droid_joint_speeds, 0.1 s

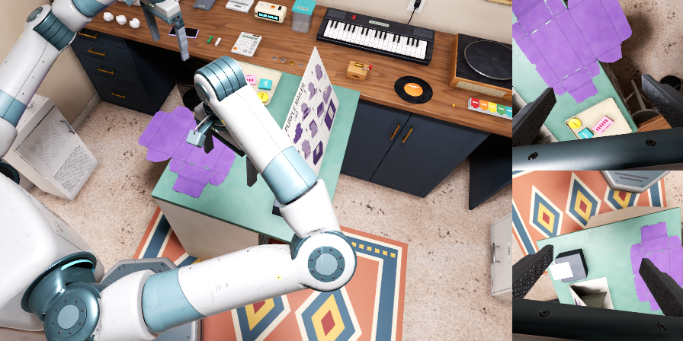R joints 102 40 -65 114 -66 115 -98, 482 -199 436, 0 0 -100, 0 100 0, 128. L joints 95 33 -67 74 87 -115 41, 701 275 380, 0 0 -100, 0 100 0, 128. Torso joints 718. Base. Camera 213 -508 1101, 38 32 -86, 66 -75 1

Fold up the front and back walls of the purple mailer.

[0.01, -0.04, -0.01, -0.01, 0.00, 0.00, 0.03, 0.00, -0.01, 0.03, 0.01, 0.00, 0.00, 0.01, -0.02, 0.00, 0.000, 0.003, 0.043, -0.08]
